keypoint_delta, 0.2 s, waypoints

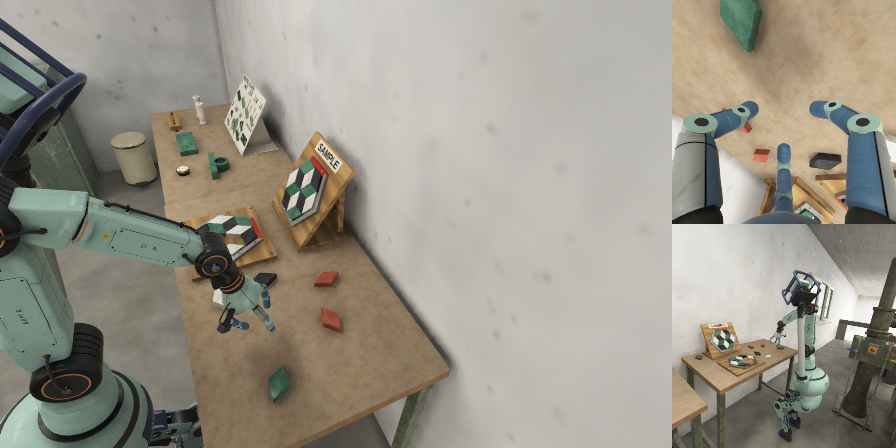R -165 774 566, 30 95 8, -70 16 69, 66, tips 0 -41 147, 36 20 147, -35 20 147. Base. Camera 871, 2 63 77, 100 -3 0

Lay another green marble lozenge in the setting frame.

R536498449463514487489499500i500501500m500500500 B500500500
